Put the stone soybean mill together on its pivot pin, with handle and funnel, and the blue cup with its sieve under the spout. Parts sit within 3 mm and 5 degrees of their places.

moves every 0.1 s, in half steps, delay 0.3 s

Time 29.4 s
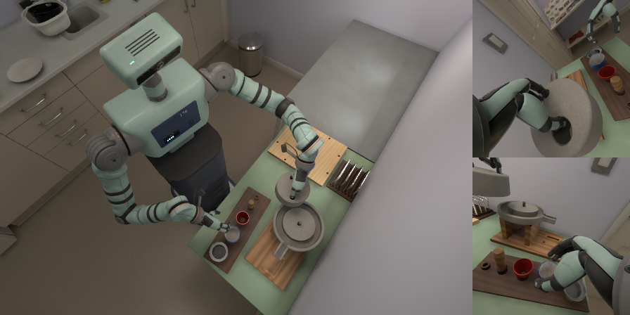C564 R477735300537587533567500425048t513509604i518570606m503570605e379733307 L544711322500600500521500598026t513485604i514431605m506462553e542700408

L507486455499526498500e487472441
L506492458499522498500e486472443
L506496458499520498500e482470444
L508502461499518498500e477472444
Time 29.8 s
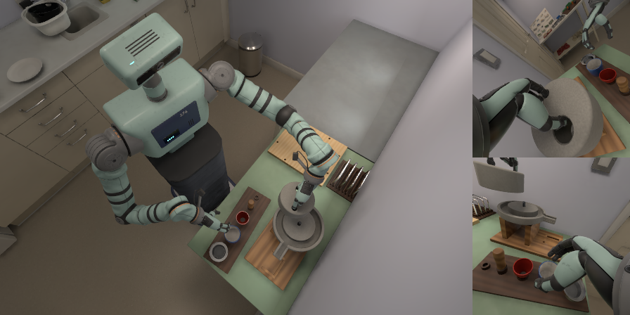C564 R477735300537587533567500425048t513509604i518570606m503570605e379733307 L546708309500600500545500589026t515485605i514431605m506462553e540693390

L505504465499514498500e478472450
L505508472499510498500e479476459
L504508479499506498500t502460483e484478468
L501506486e488482475
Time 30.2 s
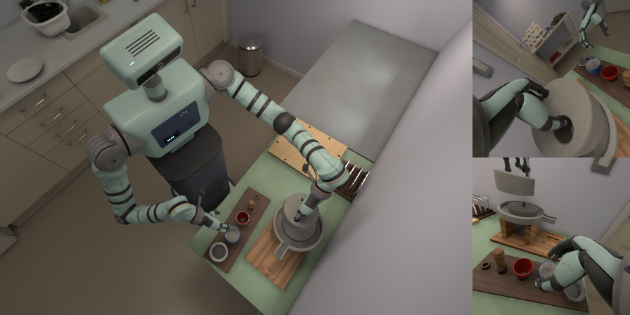C564 R477735300537587533567500425048t513509604i518570606m503570605e379733307 L549710299499600500558500582026t515485605i514431605m506462553e536688379

L500504491499500498500e490488483
L501500497e493490488
L498496501e495492491
L497492502e496492493
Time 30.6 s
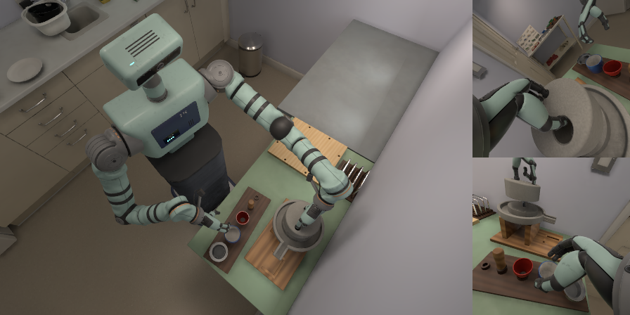C564 R477735300537586533567500425048t513509604i518570606m503570605e379733307 L550715294499600500561500579026t514485605i514431605m506462553e533685374

Le499492494
L496486505
hold
hold
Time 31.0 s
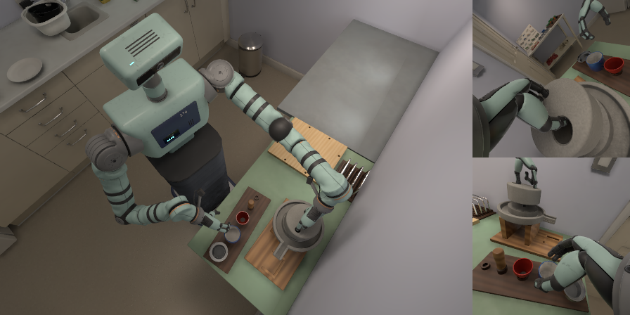C564 R477735300537586533567500425048t513509604i518570606m503570605e378733307 L551717293500600500561500579026t514485605i514431605m506462553e532685373

hold
L497490506500502500500
L495492507500504500500
L495496507
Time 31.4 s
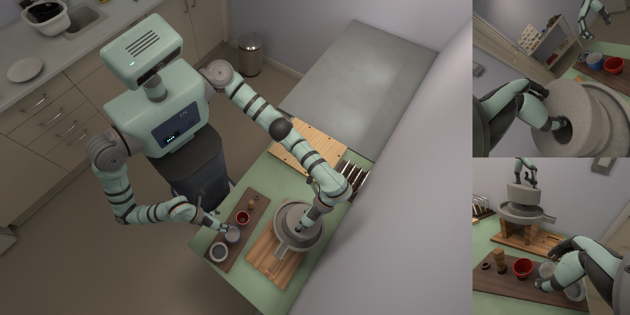C564 R477735300537586533567500425048t513509604i518570606m503570605e379733307 L551717294500600500561500579026t514485605i514431605m506462553e532685373

L496500505t505460483
L496502505
L496502505
L496502505
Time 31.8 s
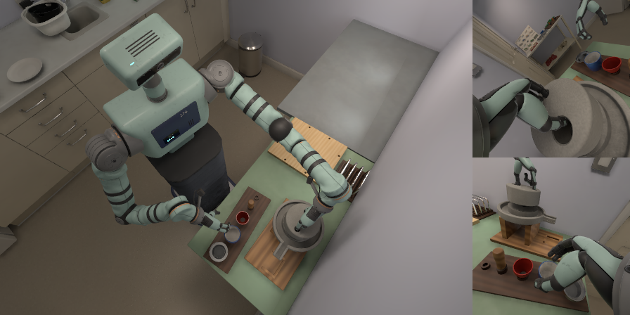C564 R477735300537586533567500425048t513509604i518570606m503570605e379733307 L551718294500600500563500578026t514485605i514431605m506462553e532686374

L496502505
L498502504
L497500502
L495494503
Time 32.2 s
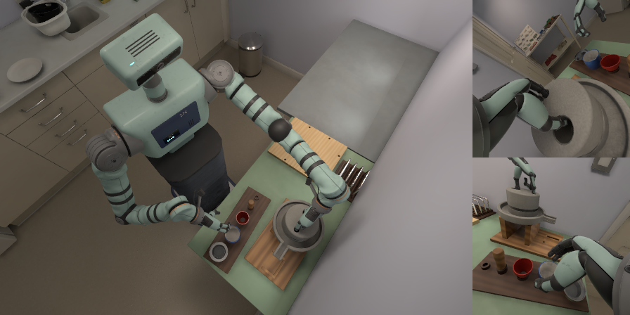C564 R477735300537586533567500425048t513509604i518570606m503570605e379733307 L551722294500600500563500578026t515485605i514431605m506462553e532688374

hold
hold
hold
L498504504t503468490i503532491
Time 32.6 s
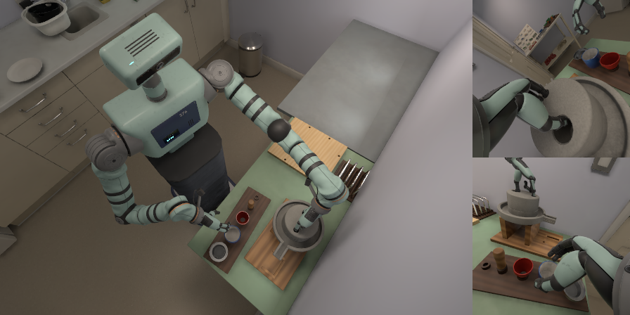C564 R476735300537586533567500425048t513509604i518570606m503570605e379733307 L551724294500600500563500578026t515485605i514431605m506462553e531688373

Lt501489498i500512499
Lt500501500i499500500
Lt500501500i499499500
L498502504t500501500i500498500
Lt500501500i500498500
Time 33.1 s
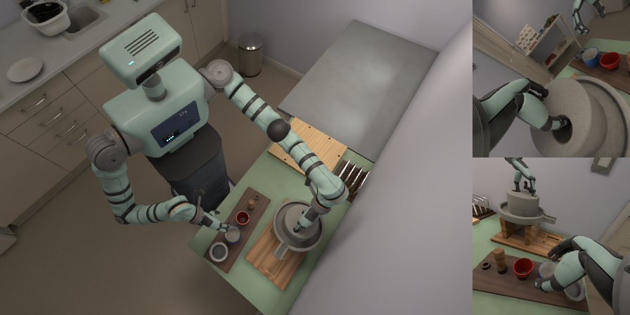C564 R476735301538586533567500425048t513509604i518570606m503570605e379733307 L551724294500600500563500578027t515486605i514430605m506462553e531688373

Lt500505499i500495500m500500501
Lt499509499i500494500m500501505
Lt499505500i500497500m500501506
Lt499501500m500501506
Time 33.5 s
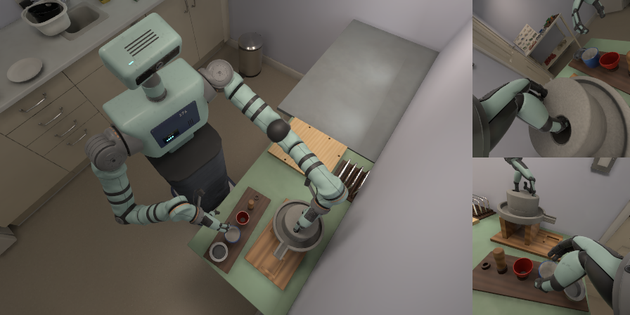C564 R476735300538586533567500425048t513509604i518570606m503570605e379733307 L550725294500600500563500578031t515489605i513428605m506462553e531688373

Lm500500504
Lt499498500i499500500m500500503
hold
L498496504
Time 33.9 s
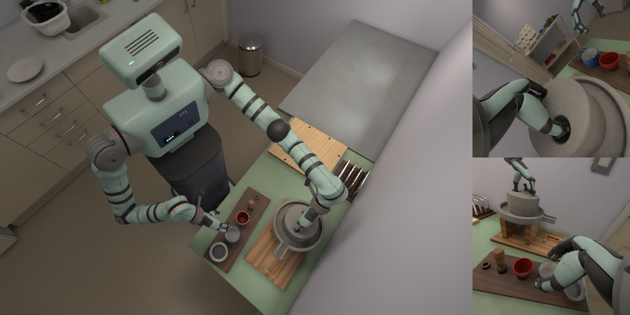C564 R476735300538586533567500425048t513509604i518570606m503570605e379733307 L550725295500600500563500578038t514495604i513424605m506464559e531688373

Li500501500
L498496504
Li501503500
Li500503500
R509500508 Li500503500
R529504523502502499500
R550506539503504498500 L499494503
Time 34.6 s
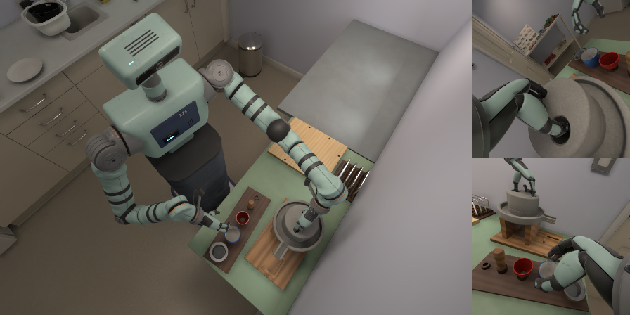C564 R476735300538586533567500425048t513509604i518570606m503570605e379733307 L550725295500600500563500578036t513493604i513426605m506464562e531688374

R569510553502506496500 L499492503
R574516557501508495500 L498484504
R569520553503508494500e553506532 L498468504
R553522544504506495500e535496505 L499452510
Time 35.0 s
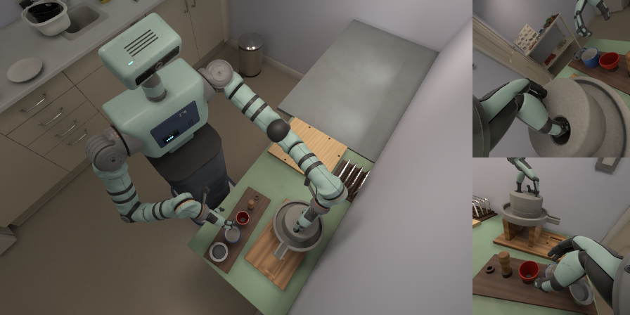C564 R483736305539586534565501424048t513509604i518570606m503570605e385735310 L550724295500600500563500578034t513493604i513428605m506464562e531688374

R533524530e520494491 L499442523501496502500i500501500
R517520513e509498495 L501448543502488508500
R506506506e503498498 L503460563502478512500
L506474575503470514500
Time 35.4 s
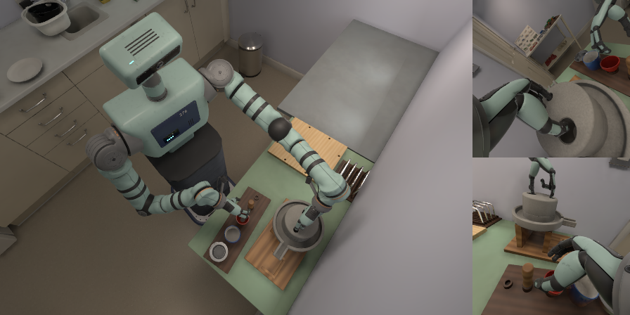C564 R499741317543583534561501421048t513509604i518570606m503570605e397736315 L551717296500600500562500578034t513493604i513428605m506464562e534687376

L506484575504468516500
L505492573505468518500
L506498570504468519500
L506504570504468519500
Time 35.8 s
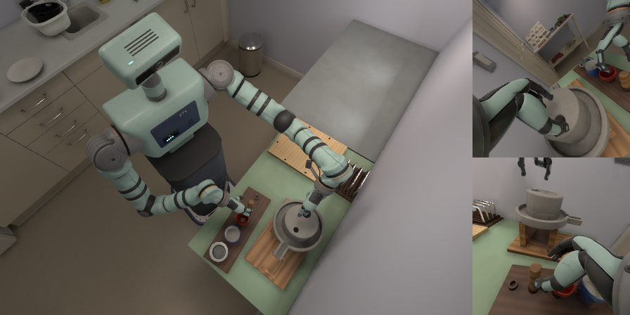C564 R500744318544583534561500421048t513509604i518570606m503570605e397736315 L551709309492600501547503588034t513493604i513429605m506464562e540693392

L506508570505468518500
L504510571505468518500
L504512571505468518500
L506514570505468518500
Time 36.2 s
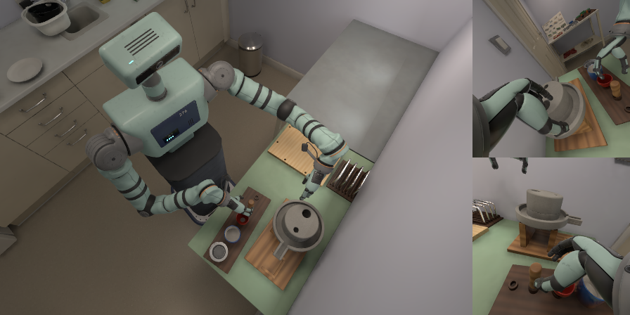C564 R500744318544583534561500421048t513509604i518570606m503570605e398736315 L553710325479598500523505597034t513493604i513429605m506464562e543698410

L505516569504468516500
L505514569503472514500
L504512571503476514500
L503510565503482510500e482508561
